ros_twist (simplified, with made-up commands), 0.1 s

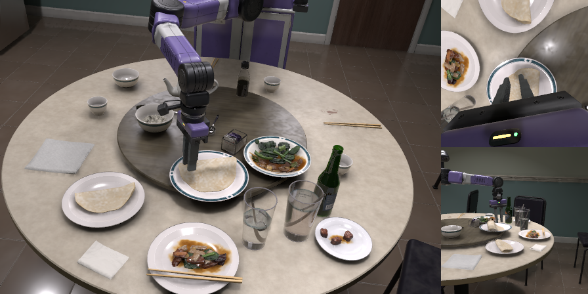R 954 -87 83, 8 -3 -100, -85 -52 -5, 24. Camera 1874 44 822, -81 -4 -59, -10 99 6

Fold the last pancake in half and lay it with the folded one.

twist: {linear: {x: -0.028, y: 0.146, z: -0.051}, angular: {x: 0.03, y: 0.16, z: -0.66}}
gripper: {position: 0.014}
